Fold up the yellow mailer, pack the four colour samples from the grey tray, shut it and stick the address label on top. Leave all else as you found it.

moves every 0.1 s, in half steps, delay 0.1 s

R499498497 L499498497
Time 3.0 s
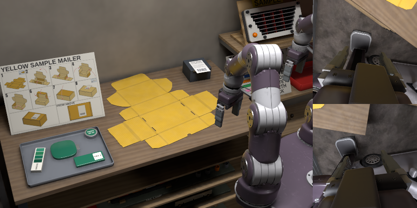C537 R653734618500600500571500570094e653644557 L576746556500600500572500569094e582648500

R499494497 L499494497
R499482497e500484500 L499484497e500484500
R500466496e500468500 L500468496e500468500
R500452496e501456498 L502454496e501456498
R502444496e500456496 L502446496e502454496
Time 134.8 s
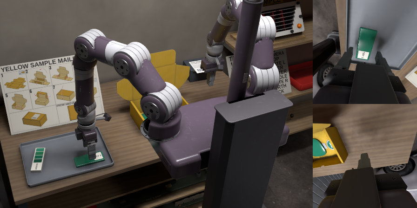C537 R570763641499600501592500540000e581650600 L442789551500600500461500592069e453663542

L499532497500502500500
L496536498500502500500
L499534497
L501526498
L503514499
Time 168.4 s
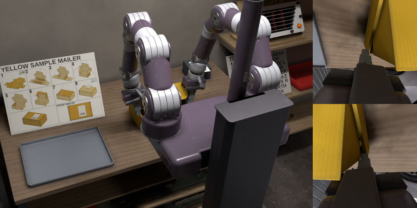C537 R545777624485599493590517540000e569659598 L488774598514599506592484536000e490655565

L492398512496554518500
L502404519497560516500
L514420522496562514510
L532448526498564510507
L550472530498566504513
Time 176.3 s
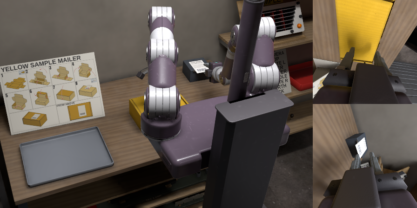C537 R571765682471535589490406533030e590682602 L507764619500600500541500409053e508653574

R499504511 L451456535
R500500500500498500500 L468470521
L485486509
hold
hold
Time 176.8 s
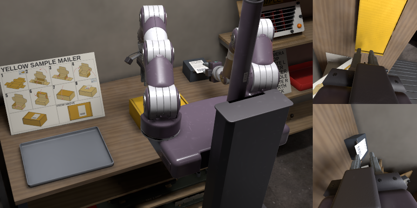C537 R571768686468535588488406533030e591686604 L497754628500600500541500409024e502653574

R499498497 L499498497500500500476
L499498497
hold
hold
hold
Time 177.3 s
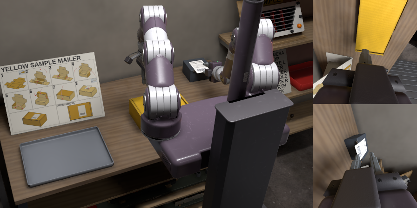C537 R571768686468535588488406533030e591686604 L496754628500600500541500409000e502653574

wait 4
R499496497
hold
hold
hold
R499508502505500503500
R500520509514500504500
R504534515519500507500
R504542520523500508500
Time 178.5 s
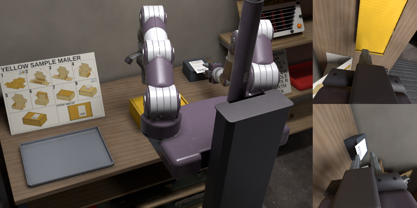C537 R571770687468531590490405529030e591690605 L496754628500600500541500409000e502653574

R503544521524500509500
R504540520523500508500
R500530520517500506500
R495516524512500503500
R489506528505500503500
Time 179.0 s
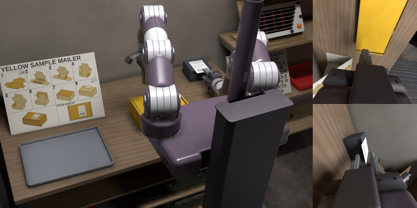C537 R571781695466510593497401510030e593716606 L497754628500600500541500409000e502653574

R487502529504500502500
R487498527
R489498524
R492496512
hold
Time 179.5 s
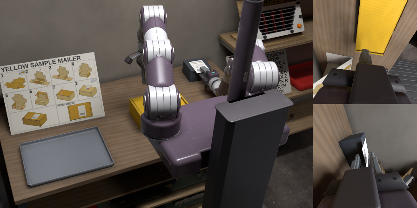C537 R569782702466507594498400507030e591721607 L496754628500600500541500409000e502653574

hold
R499498497500500500470
hold
hold
hold
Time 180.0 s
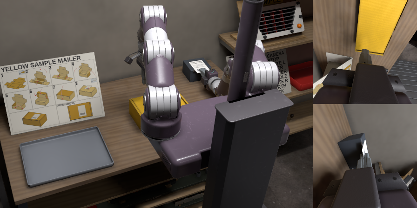C537 R568781702466507594498400507000e591721607 L497754628500600500541500409000e502653574

hold
hold
hold
R502492496
R503480495494502499500
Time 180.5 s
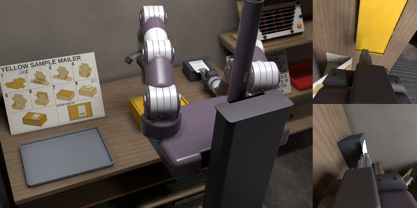C537 R568781702466507594497400506000e591722607 L496754628500600500541500409000e502653574

R502466490494502499500
R502454486495500497500
R507444475
R508438464496500498500
R495446449496498500500
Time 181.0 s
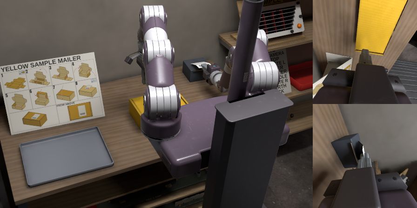C537 R570771698466512593496401511000e591708608 L497754628500600500541500409000e502653574

R476458436
R457474421500498500500
R441488409
R432496403503496499500
R429498401504496502500
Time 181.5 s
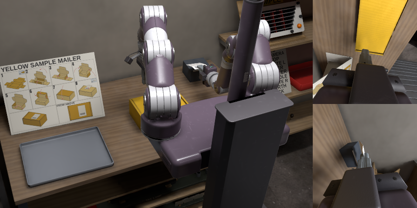C537 R561764679466514593495401513000e586692601 L496754628500600500541500409000e502653574

R429498401504496502500
R430498399504496502500
R430498399504496502500
R430498399504496502500e430504452
R430500399e421502457 Le498502504
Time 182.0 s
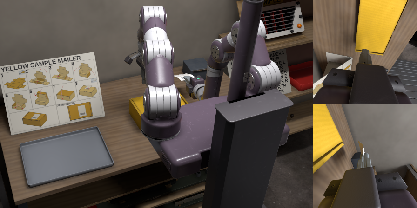C537 R542765654463512592496401512000e571690590 L496754628500600500541500409000e502653574

R431500400504496500500
R431500400
R431498400504496502500
R432500403
R436502409502496501500
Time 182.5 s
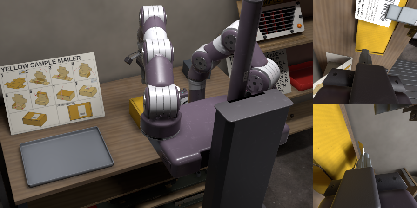C537 R524765629460510591496401509000e552691574 L496754628500600500541500409000e502653574

R456510438502498501500
R477518468
R492514488
hold
hold
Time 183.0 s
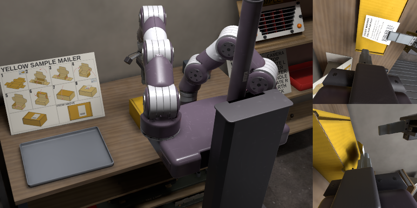C537 R515768618460509591497400508000e545695561 L496754628500600500541500409000e502653574

hold
hold
hold
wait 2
R503500499
R504500500
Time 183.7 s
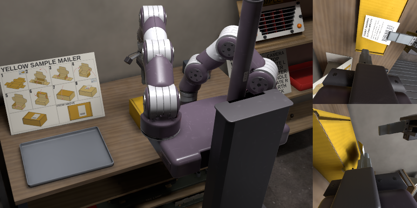C537 R516768618459509591497400509000e545694561 L496754628500600500541500409000e502653574

hold
hold
hold
R496508498 L514508504
R495518497500498500500 L527520513
R497522497 L546538524
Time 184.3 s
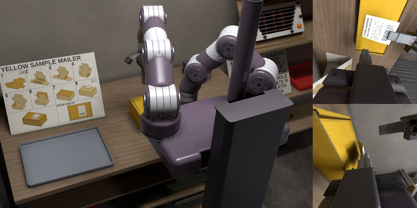C537 R516769618459509591497400509000e545695562 L497755628500600500541500409000e503654574

R500522496 L558550531
R503522495 L551560523502498501500
R503518493 L532562512
R501510494 L514562504
L503560499
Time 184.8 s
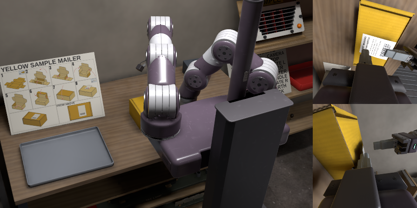C537 R515775617459509591497400509000e545701561 L508769634500600500542500409000e509667580

L499546497
L499530497
R503498499 L501518498
L501512498
hold
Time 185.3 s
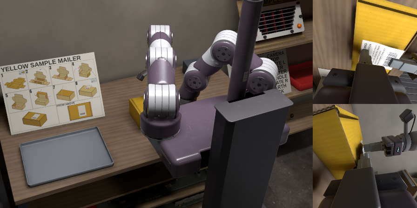C537 R515775617459509591496400509000e544702561 L509779634500600500542500409000e509675582

hold
R500500500
hold
hold
hold
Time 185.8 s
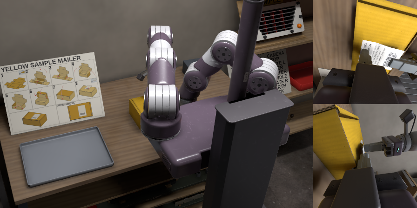C537 R515776617458509591496400508000e544702561 L509779634500600501542501409000e509676582

R502498501500500500510
hold
hold
hold
hold
R504498491
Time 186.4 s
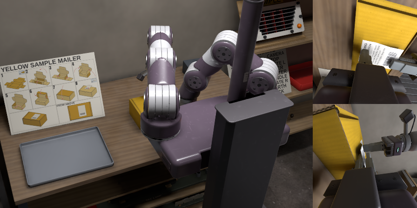C537 R515775617458509590496400508010e545702561 L509779634500600501542501409000e509676582

R509498480
R515498472
R519498469
R529494480
R542490500500500500504 L502508496
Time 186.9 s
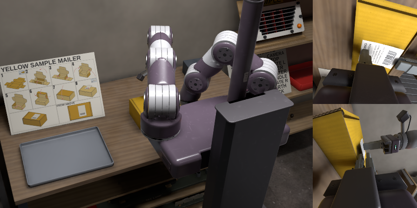C537 R518775612459509591496400509010e544702558 L509779634500600501542501409000e509676582

R558486518498500499500 L503500495
R565482526496500498500e517478545 L503490493e500496500
R574474532495500497500 L508484482
R580466537493500497515e532462583 L515480467e503480493
R588460543493502497500 L519490458
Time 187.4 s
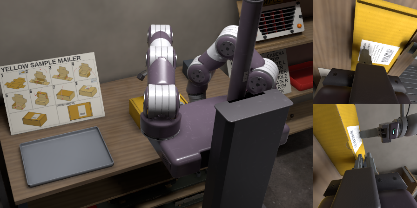C537 R532772616458513590494401512014e549696566 L509778633500600500542500409000e510673581

R589460545490502498513 L518502460
R587460546490500498500 L512512475
R584462543491500496518 L505516489
R564470534495500497500 L500514496
R543478522496500498500 L499510497
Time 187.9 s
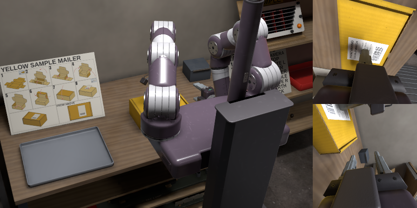C537 R555762628459523588491403521060e571682589 L513779626500600500542500409000e512670579

R520488509 L499508497
hold
R499500502 L499498497
L500488496
L507482479
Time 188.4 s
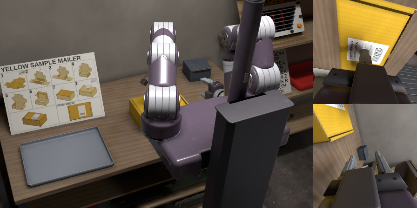C537 R561759631459525588490403523060e580678593 L513779626500600500542501409000e512670579

L517482459
L519492454
L517504457
L512512475
R498498499 L504514491
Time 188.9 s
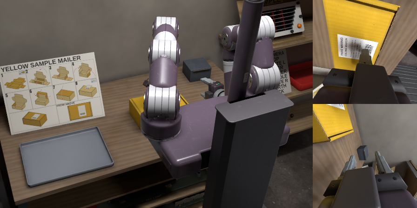C537 R561759631459525588490403522060e580678593 L516777618500600501542501409000e514664576

Re496500498 L499514497e501506518
L499510497
L500508496
hold
hold
